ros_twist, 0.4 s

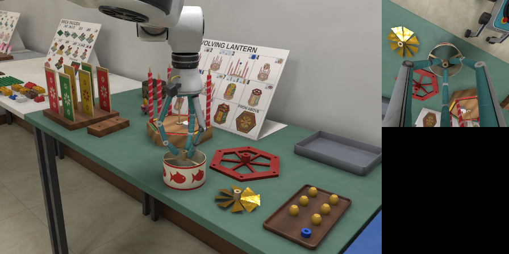R 380 -446 81, 0 0 -100, 28 96 0, 26, tips 0 -20 199, 17 10 199, -16 10 199. Base. Camera -277 -891 448, 78 51 -36, 55 -84 1

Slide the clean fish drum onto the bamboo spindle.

twist: {linear: {x: 0.000, y: -0.001, z: -0.002}, angular: {x: 0.00, y: 0.00, z: 0.00}}
gripper: {position: 0.024}
thumb: {thumb_x: 0.000, thumb_y: 0.003, thumb_z: 0.001}
index: {index_x: 0.001, index_y: 0.002, index_z: 0.004}
middle: {middle_x: -0.002, middle_y: 0.002, middle_z: 0.004}
cmd_vel: {linear: {x: 0.000, y: 0.000}, angular: {z: 0.000}}
